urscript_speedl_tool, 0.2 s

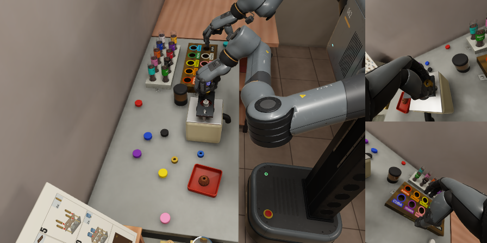R 135 646 968, -1 100 0, -99 -1 16, 73, tips 17 2 123, 28 91 125, 6 91 125, -13 40 67. L 72 667 712, -1 100 0, 96 1 27, 19, tips 16 -26 124, 25 -63 125, 6 -60 125, -13 -40 67. Base. Camera 1642, -2 76 65, 100 2 0

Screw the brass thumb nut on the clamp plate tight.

speedl(in_tool([0.000, 0.000, 0.000, 0.00, 0.00, 0.00]), a=5) # right
rq_move(61) # right
set_thumb([0.000, 0.000, 0.000]) # right
set_index([0.000, 0.000, 0.000]) # right
set_middle([0.000, 0.000, 0.000]) # right
set_ring([0.000, 0.000, 0.000]) # right
speedl(in_tool([0.002, -0.001, 0.002, -0.02, -0.03, 0.47]), a=5) # left
rq_move(249) # left
set_thumb([0.006, -0.047, -0.016]) # left
set_index([-0.005, 0.023, -0.009]) # left
set_middle([0.000, 0.020, -0.008]) # left
set_ring([0.001, 0.000, -0.012]) # left
set_base([0.000, 0.000, 0.00])
